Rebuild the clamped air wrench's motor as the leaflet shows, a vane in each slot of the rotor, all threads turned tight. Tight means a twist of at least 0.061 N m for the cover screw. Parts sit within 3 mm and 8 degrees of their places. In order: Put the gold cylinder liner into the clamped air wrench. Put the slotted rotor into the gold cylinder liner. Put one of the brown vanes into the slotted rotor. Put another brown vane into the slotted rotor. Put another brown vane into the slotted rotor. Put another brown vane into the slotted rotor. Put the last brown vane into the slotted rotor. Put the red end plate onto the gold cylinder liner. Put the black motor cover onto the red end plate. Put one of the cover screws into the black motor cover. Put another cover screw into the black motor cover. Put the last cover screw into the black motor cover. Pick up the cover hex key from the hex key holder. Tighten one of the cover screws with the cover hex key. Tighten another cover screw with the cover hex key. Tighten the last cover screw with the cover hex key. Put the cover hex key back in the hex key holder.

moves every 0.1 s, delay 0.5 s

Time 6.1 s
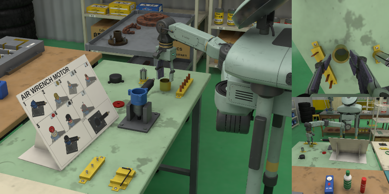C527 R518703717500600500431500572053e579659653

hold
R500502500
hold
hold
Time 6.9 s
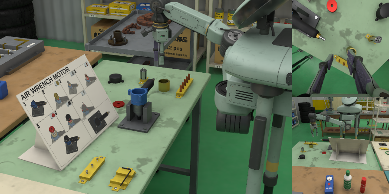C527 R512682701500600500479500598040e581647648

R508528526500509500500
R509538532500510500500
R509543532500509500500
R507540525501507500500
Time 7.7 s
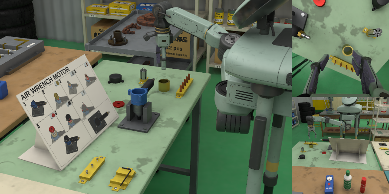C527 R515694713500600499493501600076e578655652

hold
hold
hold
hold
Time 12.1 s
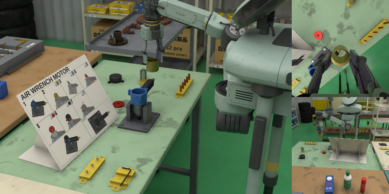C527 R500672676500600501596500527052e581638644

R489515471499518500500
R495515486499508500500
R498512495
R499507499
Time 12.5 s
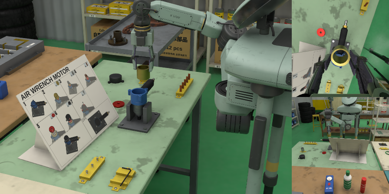C527 R490672648500600500594500465052e577637644

hold
hold
hold
hold
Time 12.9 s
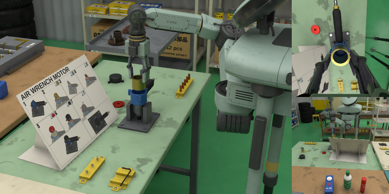C527 R488677643500600500589499455052e576637644

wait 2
R500502500
R501506500500499501500
R501510500
R500512500
R500515500
R500517500
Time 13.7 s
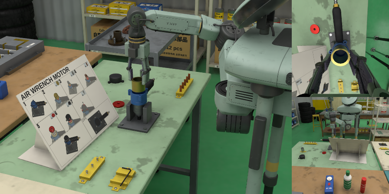C527 R488678643500600500589500455052e576637644

R500515500
R500510500
R500504500
hold
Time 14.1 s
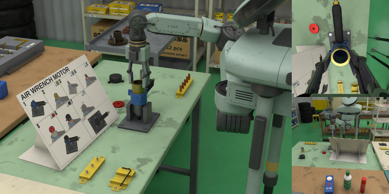C527 R488683643499600500590500456052e577640646

R500500500
hold
R500501500500500500510
hold
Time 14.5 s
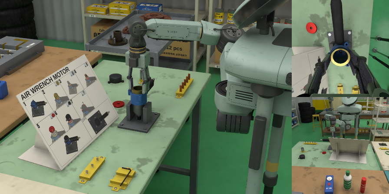C527 R488688643500600500590500456052e578641646

hold
hold
hold
hold
R500495500
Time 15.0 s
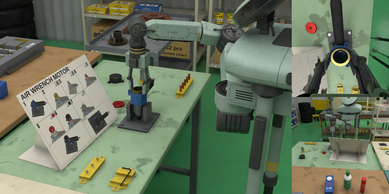C527 R488688643500600499590500456055e577641647

R500490500
R500482500
R500478500
R500479500
R500486500
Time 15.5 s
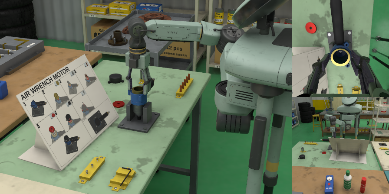C527 R488688643500600499590500456063e577641646

R500493500
hold
hold
hold
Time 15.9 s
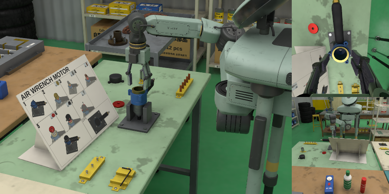C527 R488681643499600499590500456063e577638645

Re499507504
Re497515508
hold
hold
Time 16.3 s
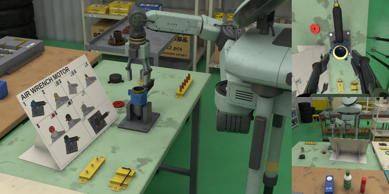C527 R488678643500600500590500456063e576637644

hold
hold
B501496500
B503491500
B505484500
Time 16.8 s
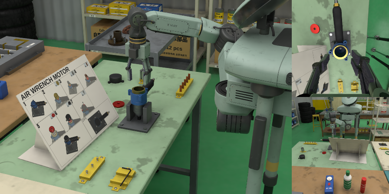C527 R488678643499600499590500456063e576641646

B507478500
B509473500
B510469500
B512465500
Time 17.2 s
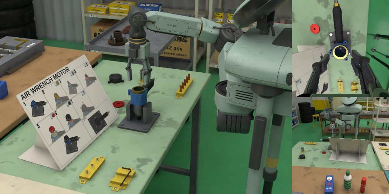C527 R488678644500600500590500456063e576641648

B513461501
B514458500
B514456500
B514455500
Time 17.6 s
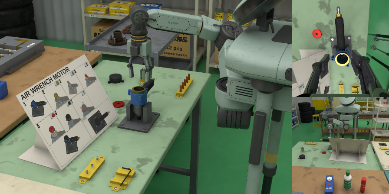C527 R490678654500600500590500456063e578641659

B514456501
B514456501
B514458500
B513461500
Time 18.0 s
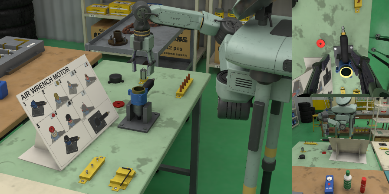C527 R494678673500600500590500456063e581641676

R500500500 B512465500
B510468500
B509472500
B507478500
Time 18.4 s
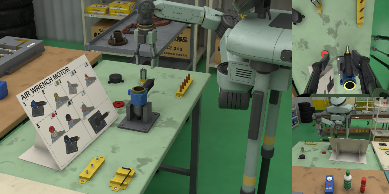C527 R497678689500600499590500456063e585641695

B505484500
B503490500
hold
hold
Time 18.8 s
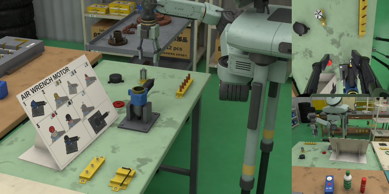C527 R500679704500600499590500456063e587641708

hold
R499502505500498500465
R497506513500494500500
R494511525500489500500
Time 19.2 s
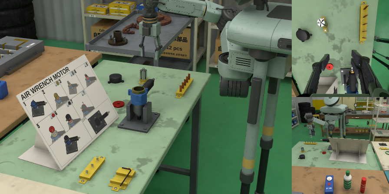C527 R501678710500600499590500456063e588641713

R492516536500485500500
R490522547501482500500
R487527554501480500500
R488529553501481500500
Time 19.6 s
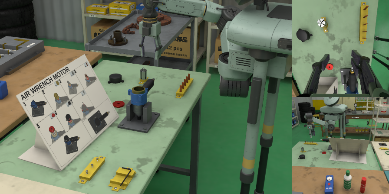C527 R500679712500600499591500460058e588642714

R489531548501483500500
R492531535501488501500
R495530522501493501500
R498522509501497500500
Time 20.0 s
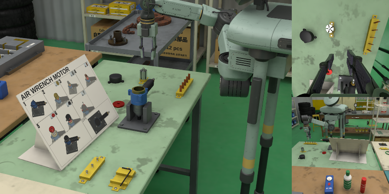C527 R497686727500600499598500479029e582650717

R499515503
hold
R500502500501500501500
hold
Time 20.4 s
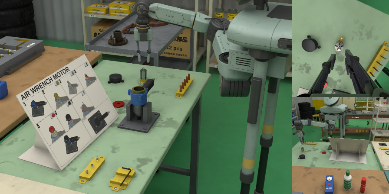C527 R493699744500600499600500500028e577658720

hold
hold
hold
hold
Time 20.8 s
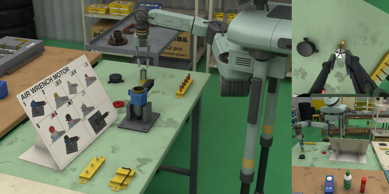C527 R493704746501600500600499502028e578659720

R499505500
R499510500
R499513500
R500511500
R500507500
R500503500
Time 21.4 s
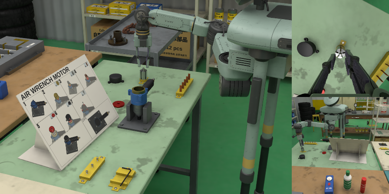C527 R493704746500600500600500502028e578660720

hold
R500500500500500500472
hold
hold
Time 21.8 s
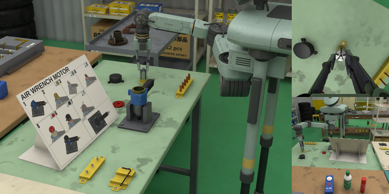C527 R492709746500600500600500502028e578662721

hold
hold
hold
hold
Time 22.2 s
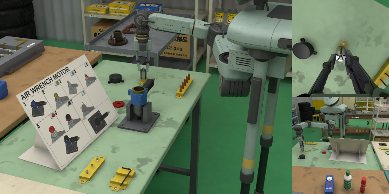C527 R492709746500600500600500502017e578662721

hold
hold
hold
R500493500
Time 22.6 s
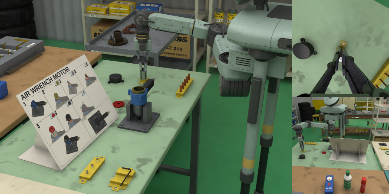C527 R492709746500600500600500502007e578662721

R500484499
R499470494
R499459485
R499456468
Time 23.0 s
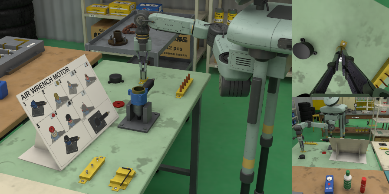C527 R492709746500600500600500502007e578662721

R498457450
R497463439e500482494
R497467434e497482493
R497473432
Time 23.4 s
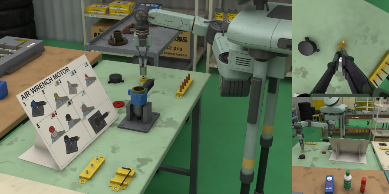C527 R492699743500600500600500502007e577656719

R497476431
R497478430
R497479429
R497481430
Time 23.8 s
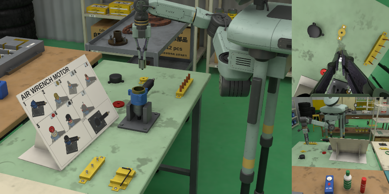C527 R491683720500600501600500502007e578648716

R496482429e477483488
R496484429e467493491
R496486430e464495490
R497489434e460500490
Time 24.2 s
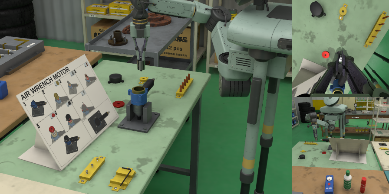C527 R490674692500600501600500502007e574639712

R498492443499501500500e466498488
R498500457
R498507470
R499511485
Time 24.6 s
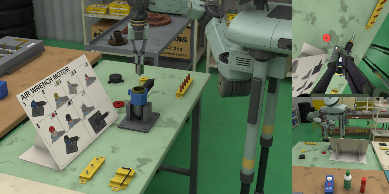C527 R489668663500600501600500502007e562634707

R500512495
hold
R500502500
hold
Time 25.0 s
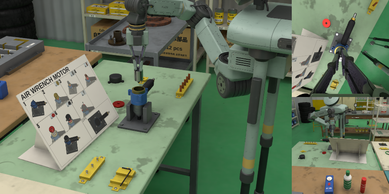C527 R488668643500600500600500501007e552632703

hold
hold
hold
hold
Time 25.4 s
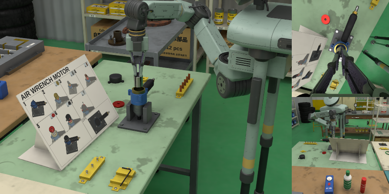C527 R488671643500600500600500501007e551633703

R500502501500499500500
R500505501
R500510501
R500512501
R500515500
R500516500
R500519500
R500520500
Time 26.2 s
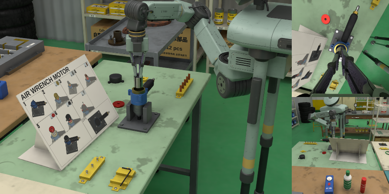C527 R488672643500600500600500502007e551634704

R500517500e497510505
R500511500e498508504
R500505500
hold
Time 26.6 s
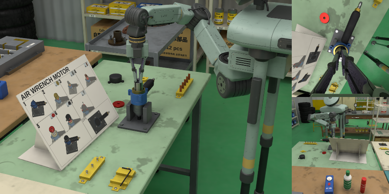C527 R488680643500600500600500502007e551637705

hold
R500500500500500500510
R500500500500500500509
hold
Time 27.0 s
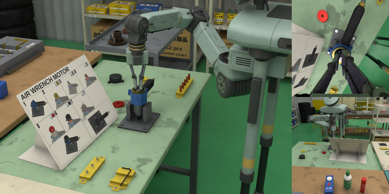C527 R488686643500600500600500502007e550640707

hold
hold
hold
hold
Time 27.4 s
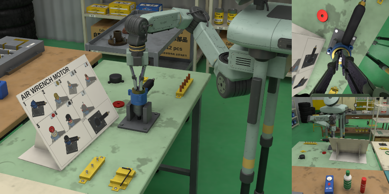C527 R488686643500600500600500502011e550640707

hold
R500493500
R501487501500499500497
R507486508500496500500
R514491518500492500500
R525498532500484500500
R535504544500477500500
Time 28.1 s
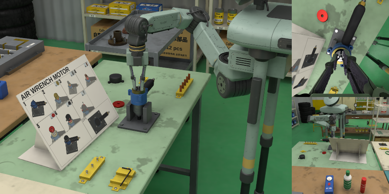C527 R488685643500600500600500502016e550639707

R542510551500472499500e556529524
R545513555500470499500e571519516
R546516555501469499500e579511507
R546517555501469499500e582505497
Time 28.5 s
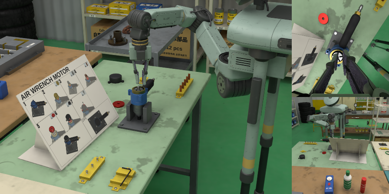C527 R495681652500600500598501518013e558641710

R545520554500469499500e578505489
R545523555500469499500e576506483
R542527551501470500500e565507479
R538531547501472500500e554511480
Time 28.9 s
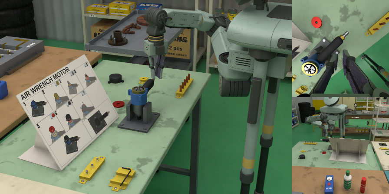C527 R511686672499600500585501552013e585651718

R527533533501479500500e536511485
R517534521500486499500e523513492
R508528509501493499500e510512498
R502518503
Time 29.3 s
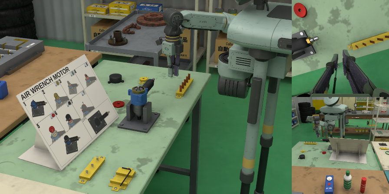C527 R529695694500600499555501583013e616654712

R499508500
hold
R500501499
hold
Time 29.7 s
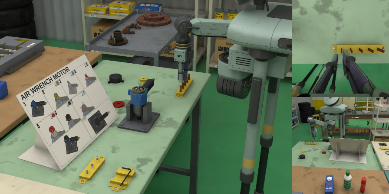C527 R537708704500600499536501593013e627660708

R500500500
hold
hold
hold
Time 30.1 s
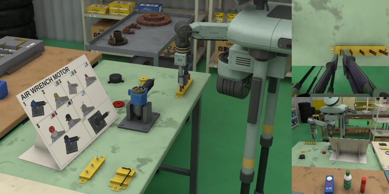C527 R537711704500600500536500593013e627660708

hold
hold
R500500501
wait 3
R500503500
R501506500
R501507500
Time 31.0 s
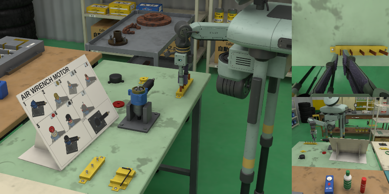C527 R537711704500600500536500593013e627660708

R500506501
hold
R500502500
hold
R500500500500500500487
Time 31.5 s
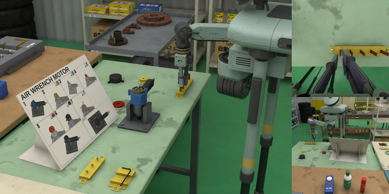C527 R537712704500600500536500593013e627661708

hold
hold
hold
hold
